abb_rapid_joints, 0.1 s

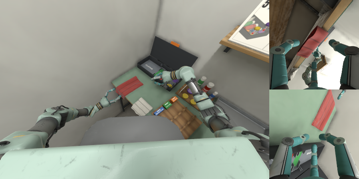R joints 28 32 -21 85 96 -82 -4, 574 -192 903, 35 64 -68, 62 39 68, 32, tips 0 -24 147, 21 12 146, -20 12 147. L joints 41 30 -110 50 -104 -72 93, 515 126 792, 59 -81 0, 73 53 44, 92, tips 0 54 147, 47 -27 146, -47 -27 147. Torso joints 469. Base. Head -3 56. Camera 97 -4 1492, 55 -3 -83, -5 -100 0
T_ROB_R: MoveAbsJ [28.5,31.6,-20.9,85.2,95.5,-82.2,-4.2], vmax, fine, tool0;
T_ROB_R: g_MoveTo 32.1;
T_ROB_R: Set_thumb [0.0,-24.3,146.8];
T_ROB_R: Set_index [21.1,12.1,146.5];
T_ROB_R: Set_middle [-20.2,11.9,146.5];
T_ROB_L: MoveAbsJ [41.2,30.0,-110.4,50.3,-103.9,-72.1,93.0], vmax, fine, tool0;
T_ROB_L: g_MoveTo 92.0;
T_ROB_L: Set_thumb [0.0,54.1,146.8];
T_ROB_L: Set_index [46.6,-26.7,146.5];
T_ROB_L: Set_middle [-46.8,-27.3,147.0];
Set_torso [468.8];
Set_base [0.0,0.0,0.0];
Set_head [-3.0,56.1];

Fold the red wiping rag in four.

T_ROB_R: Set_thumb [0.0,-24.4,146.8];
T_ROB_R: Set_index [20.5,11.3,146.7];
T_ROB_R: Set_middle [-20.4,12.1,146.7];
T_ROB_L: MoveAbsJ [41.7,28.2,-110.3,48.6,-103.9,-71.2,93.4], vmax, fine, tool0;
T_ROB_L: g_MoveTo 92.3;
T_ROB_L: Set_thumb [0.0,54.3,146.8];
T_ROB_L: Set_index [46.3,-27.2,146.5];
T_ROB_L: Set_middle [-47.2,-27.4,147.0];
Set_base [0.0,-0.2,0.0];
